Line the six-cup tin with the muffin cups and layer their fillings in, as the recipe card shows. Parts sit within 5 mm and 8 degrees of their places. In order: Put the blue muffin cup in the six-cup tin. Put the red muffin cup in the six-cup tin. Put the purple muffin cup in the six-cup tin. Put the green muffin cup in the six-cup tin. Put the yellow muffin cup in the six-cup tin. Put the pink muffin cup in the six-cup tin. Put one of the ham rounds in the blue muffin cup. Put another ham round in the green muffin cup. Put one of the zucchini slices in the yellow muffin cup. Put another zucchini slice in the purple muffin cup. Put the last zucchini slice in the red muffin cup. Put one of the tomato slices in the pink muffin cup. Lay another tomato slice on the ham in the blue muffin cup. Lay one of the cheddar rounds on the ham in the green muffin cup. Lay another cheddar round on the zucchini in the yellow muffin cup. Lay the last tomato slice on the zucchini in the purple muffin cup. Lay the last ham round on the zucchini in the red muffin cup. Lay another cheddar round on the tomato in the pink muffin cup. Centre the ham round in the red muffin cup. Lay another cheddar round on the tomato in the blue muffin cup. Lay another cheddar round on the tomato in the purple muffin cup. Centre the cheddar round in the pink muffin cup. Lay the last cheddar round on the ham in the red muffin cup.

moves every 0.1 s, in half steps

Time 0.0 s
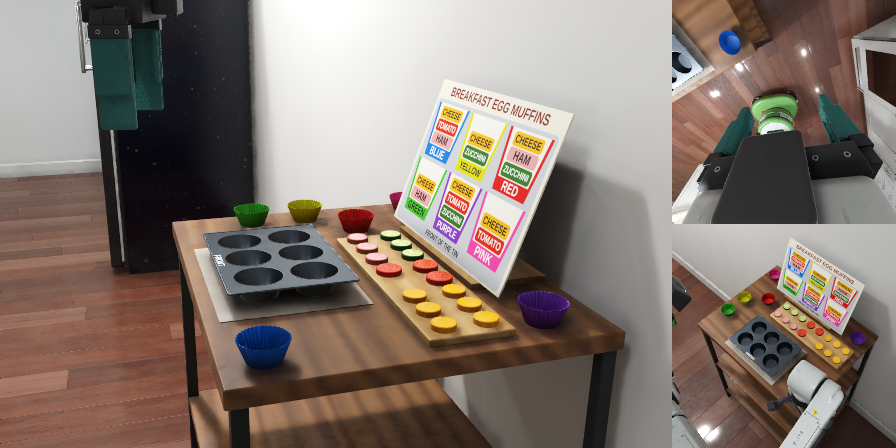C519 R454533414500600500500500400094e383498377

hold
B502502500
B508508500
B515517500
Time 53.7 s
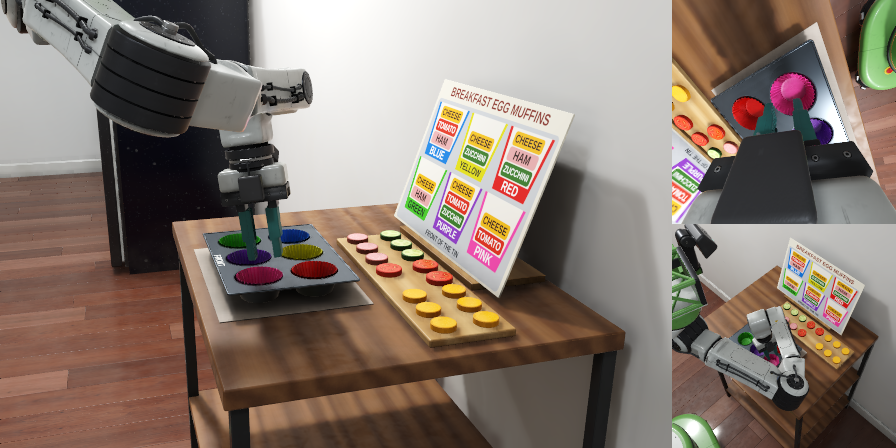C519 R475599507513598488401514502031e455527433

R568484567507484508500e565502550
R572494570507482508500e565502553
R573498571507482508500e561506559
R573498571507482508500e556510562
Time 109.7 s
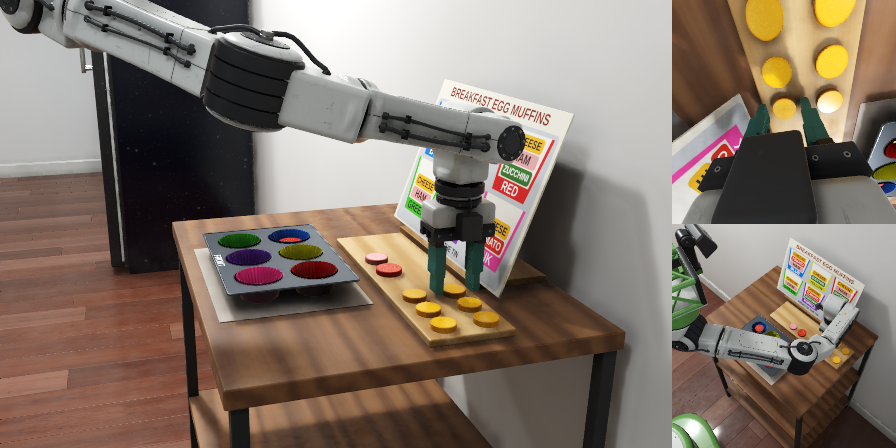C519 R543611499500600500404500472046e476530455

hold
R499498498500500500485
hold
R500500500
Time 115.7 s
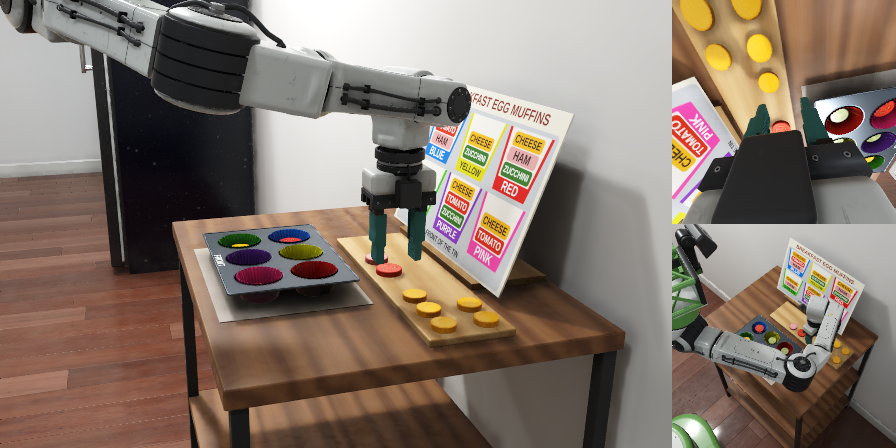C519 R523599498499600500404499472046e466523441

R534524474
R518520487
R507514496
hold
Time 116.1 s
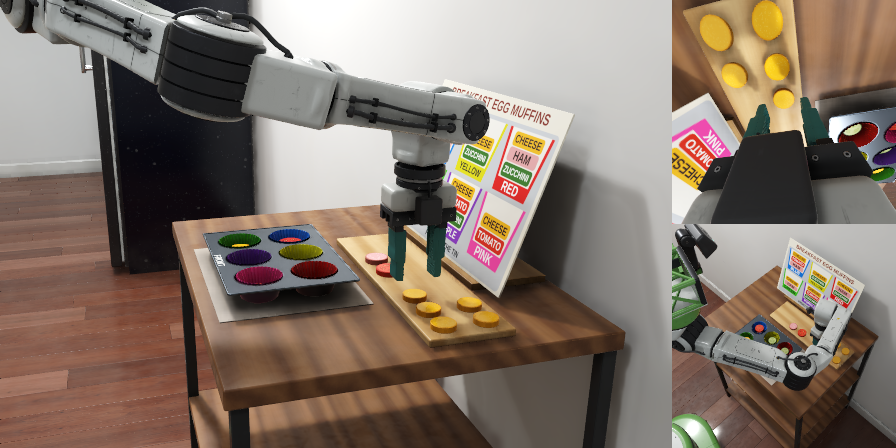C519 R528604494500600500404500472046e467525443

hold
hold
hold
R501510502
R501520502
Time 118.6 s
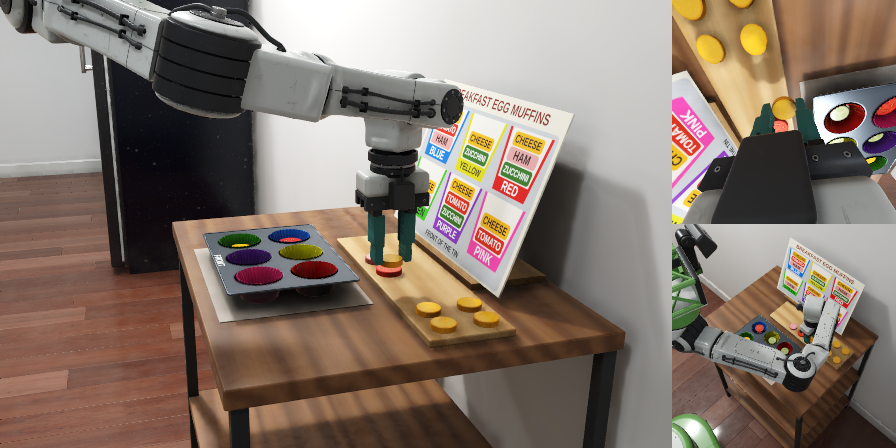C519 R518600503501600500404500472033e466524441

R415494569e503510505
R415500569
R415502569
R420504566
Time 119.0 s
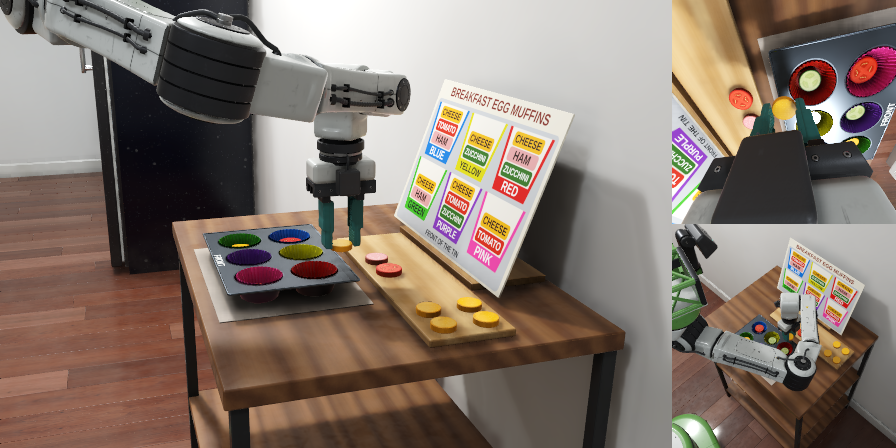C519 R500599518501600500404500473033e467526443

R426508560
R442518547
R459526533
R480526518
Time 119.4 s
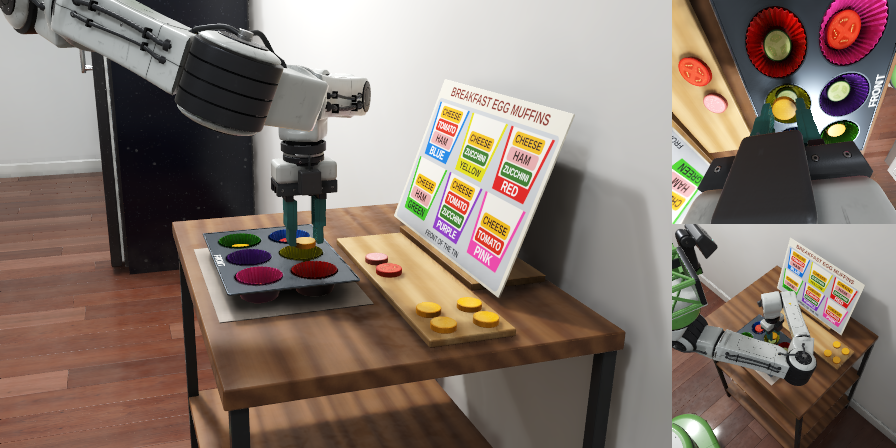C519 R488602527500600500404500473033e471530448

R494520506e496520505
hold
hold
R500500500
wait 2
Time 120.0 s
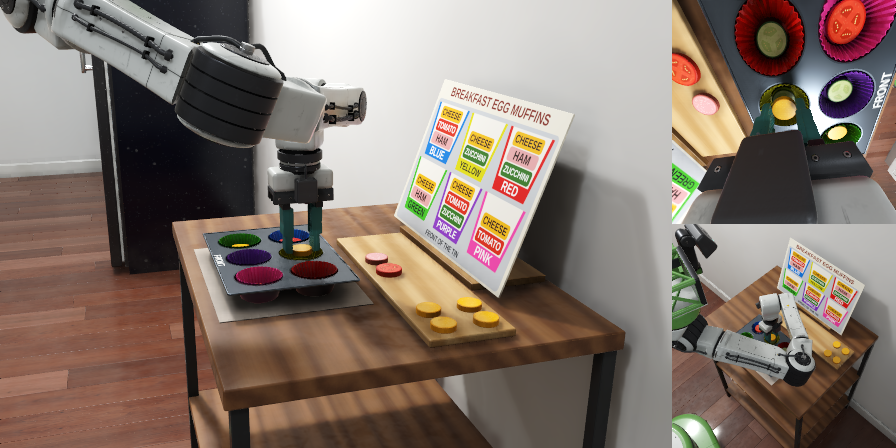C519 R486606529500600500404500472033e470533449

R500498500500500500519
hold
hold
hold
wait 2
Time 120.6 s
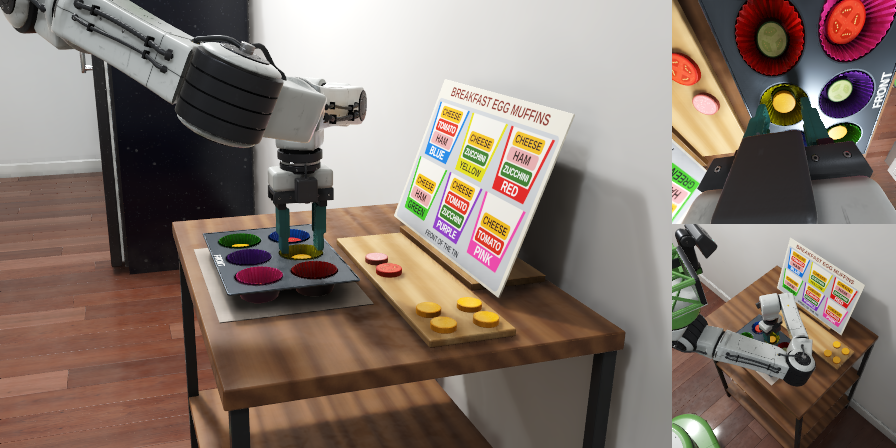C519 R486606529500600500404500472051e470533449

hold
hold
R500494500
R503484498
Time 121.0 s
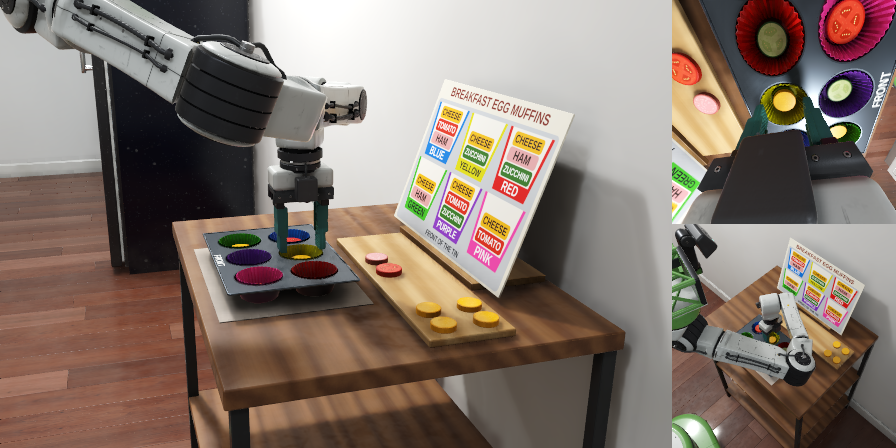C519 R486605529500600500404500472052e470533449

R520476495
R549472488
R574476481
R592486475
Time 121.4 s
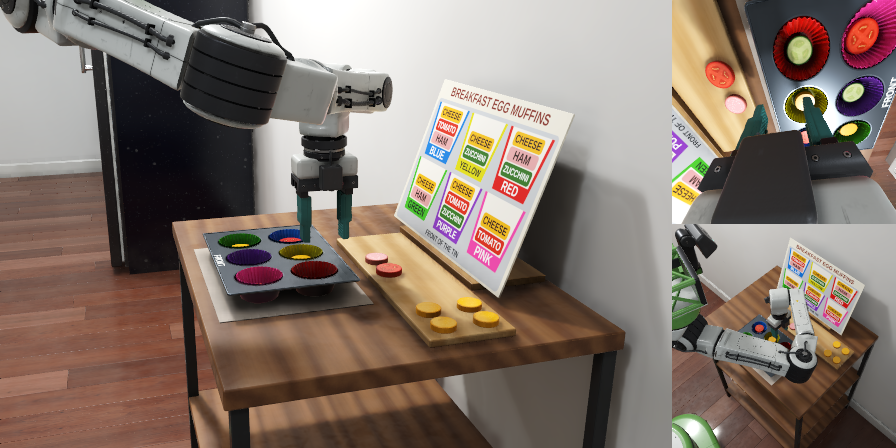C519 R498600526500600500404500473052e472528449

R596496475
R593502477e512500514
R580508480
R562514483
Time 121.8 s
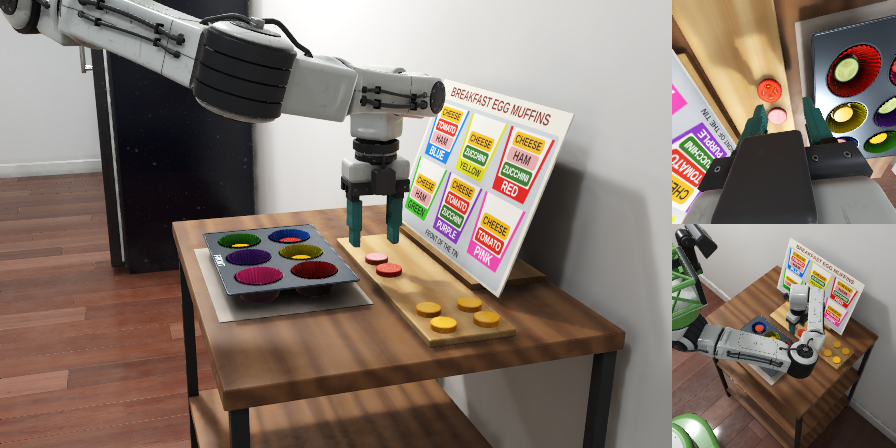C519 R517601521500600500404500473052e474527451

R542516490
R522516494
R508512498
hold
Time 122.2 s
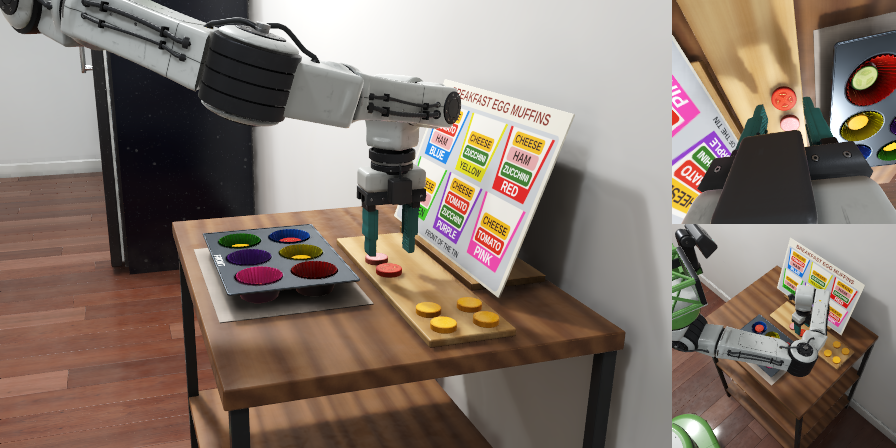C519 R521604520500600500404500473052e475528453

hold
hold
R500510500
R500522500
R500532500
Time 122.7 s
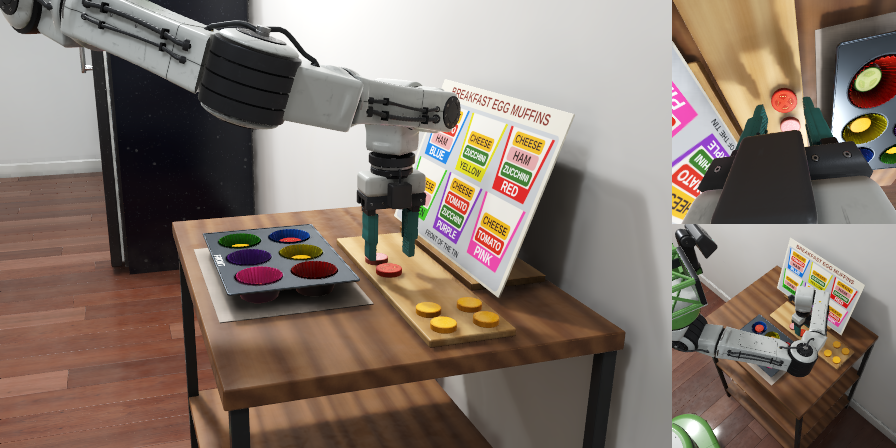C519 R521605520500600500404500472052e475529454

R500532500
R500524500
R498514501
R499506498
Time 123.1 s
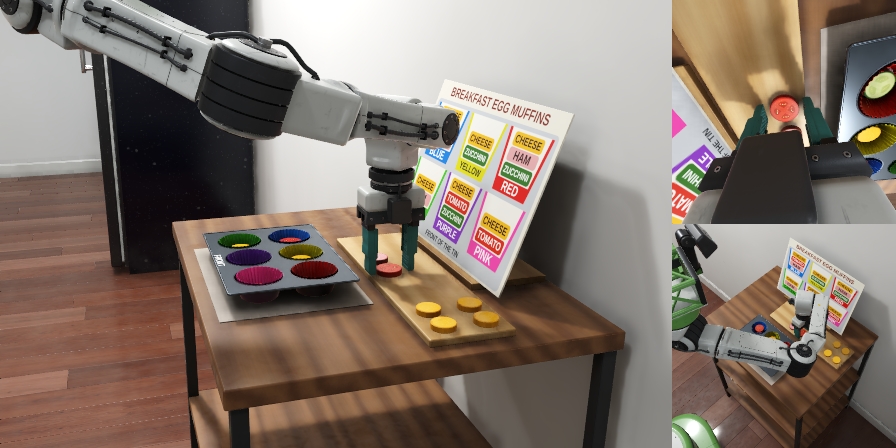C519 R521611520500600500404500472052e475532455

R499502498
hold
R500500500500500500486
hold
hold
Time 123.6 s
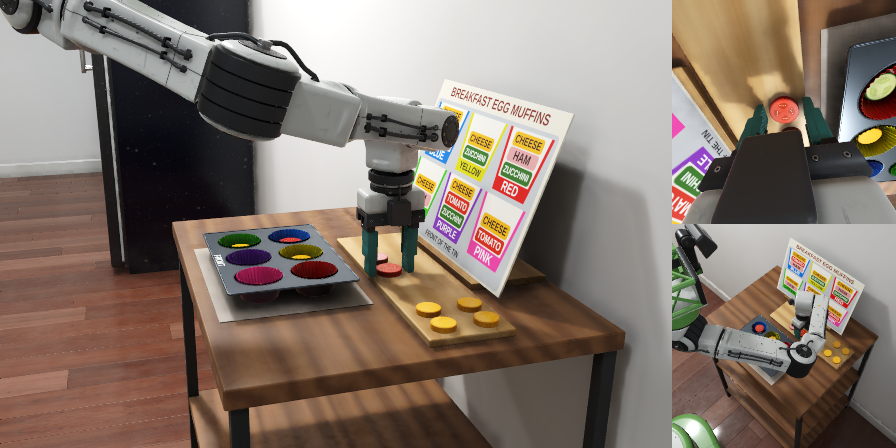C519 R521612520500600500404500472050e475532455

hold
hold
hold
R500496500
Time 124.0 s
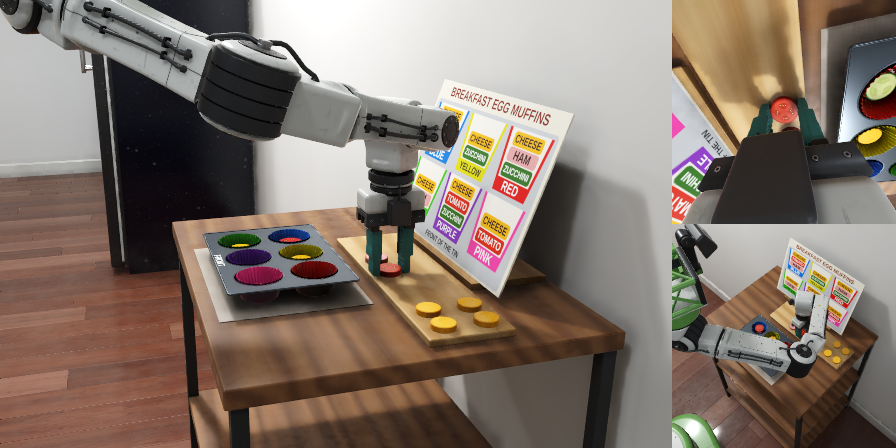C519 R521612520500600500404500472038e475532455

R500486500
R496472500
R480454502
R461444504
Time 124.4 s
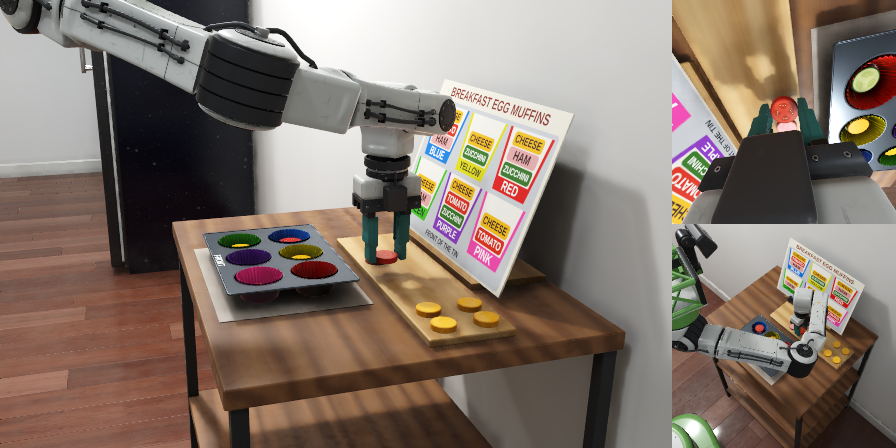C519 R518605520500600500404500472038e475529453

R431452505
R406470505e470494464
R390486505
R387496507
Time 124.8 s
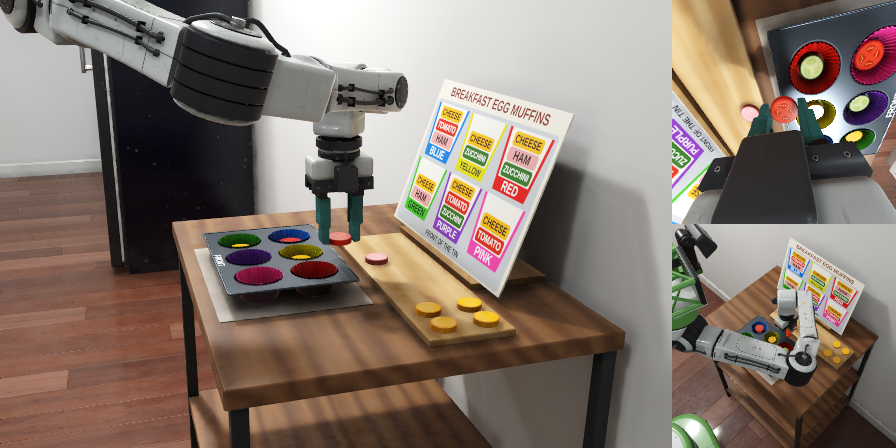C519 R498599521501600500404501472038e470527446

R388500506
R390500505e476512482
R393504506e478520485
R403510507e482524492
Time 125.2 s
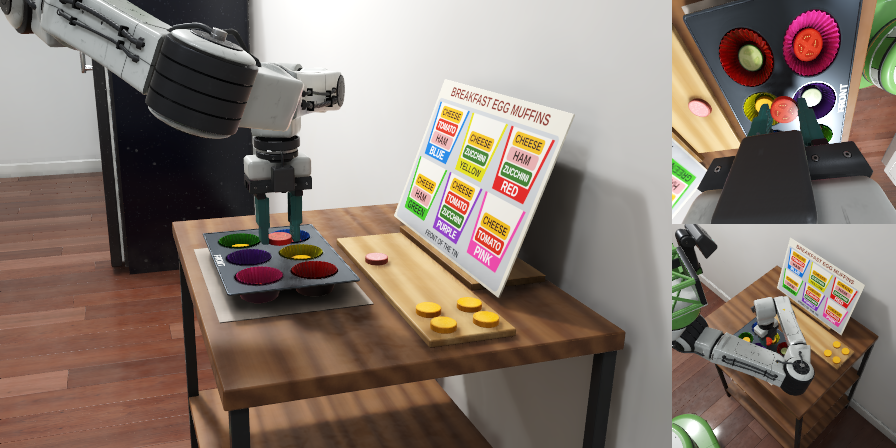C519 R476600522501600500404501472038e464529442

R422518505
R445524504
R471526502
R491520500
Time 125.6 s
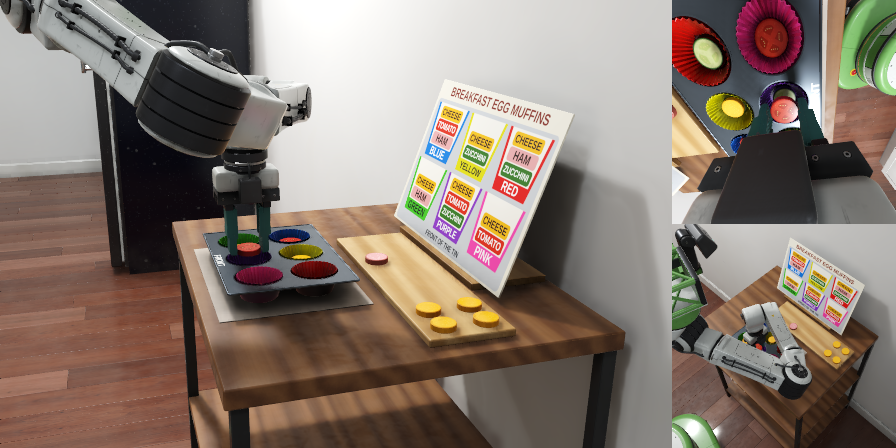C519 R466605523500600500404500472038e462534441

R499512498
R500504500
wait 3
R500498500500500500511
hold
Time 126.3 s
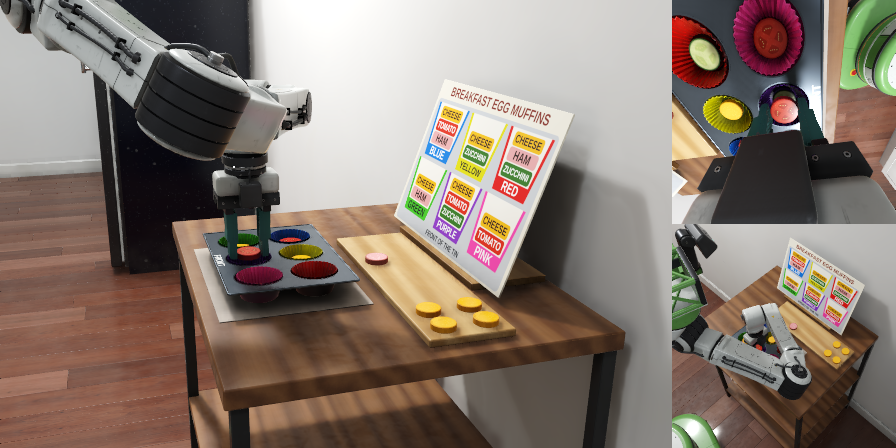C519 R466606523500600500404500472038e462534441

hold
hold
hold
hold
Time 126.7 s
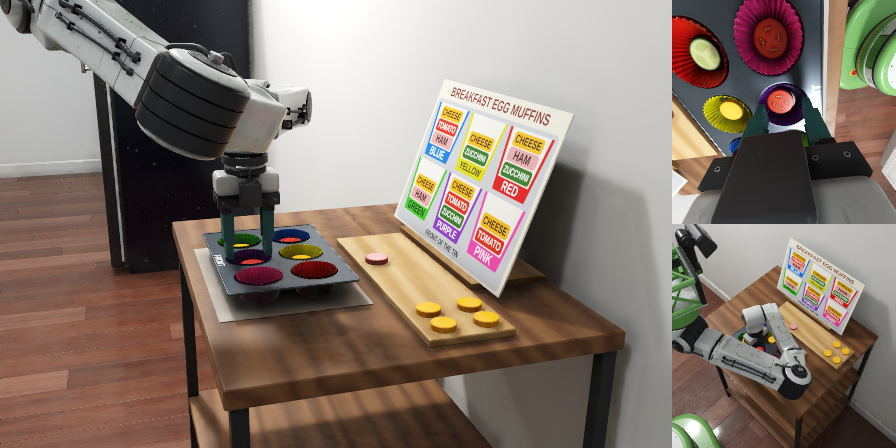C519 R466606523500600500404500472049e462534441

R500494500
R503480501
R524470505
R556466510
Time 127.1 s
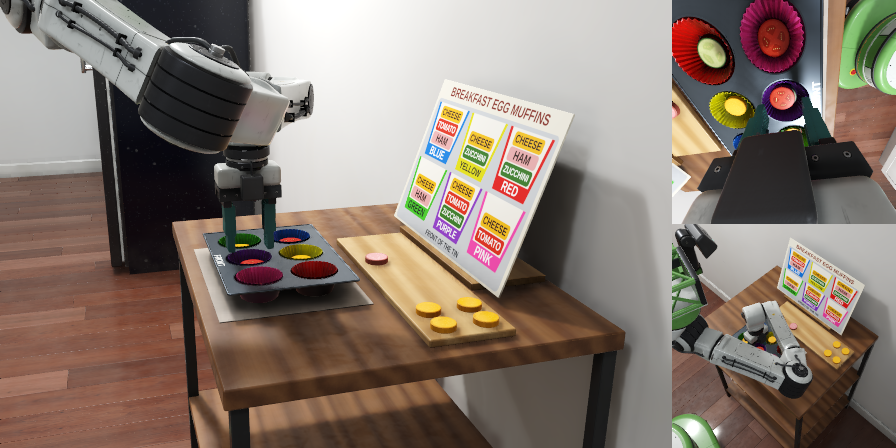C519 R466603523500600500404500472049e463532442

R583470517e531482522
R601482521e535488529
R611494522e537494537
R614498523
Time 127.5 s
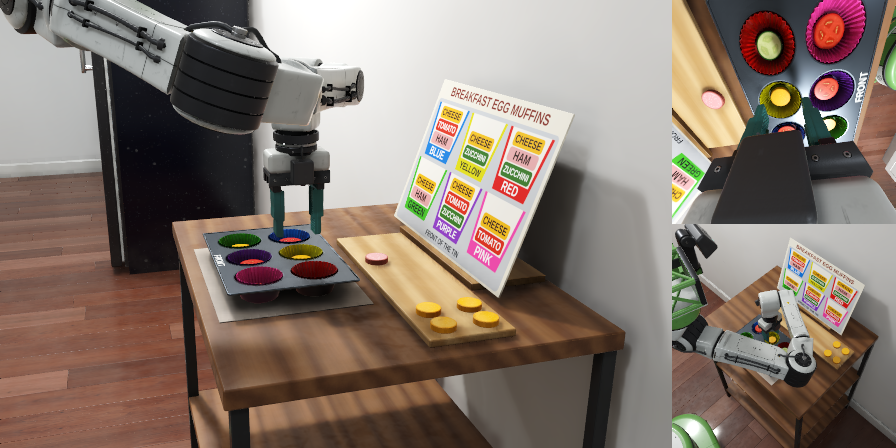C519 R485598527500600500404500472049e470529447

R610502523
R606504520
R592510517
R572520514
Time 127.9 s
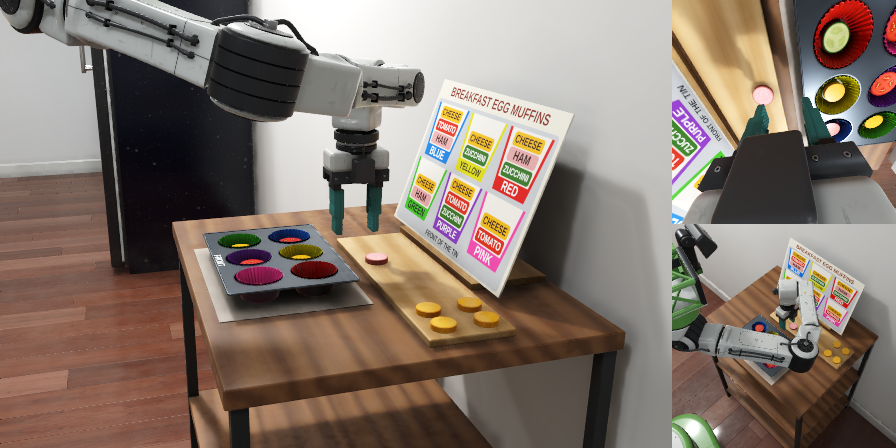C519 R510599532500600500404499472049e478527457

R549524509
R525522504
R507516501
hold
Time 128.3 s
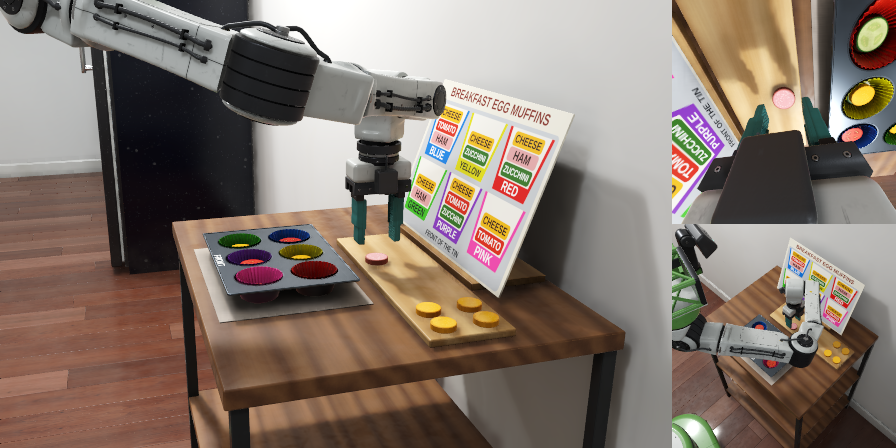C519 R517604533500600500404500473049e480529461

hold
hold
R500500500
hold
R500510500
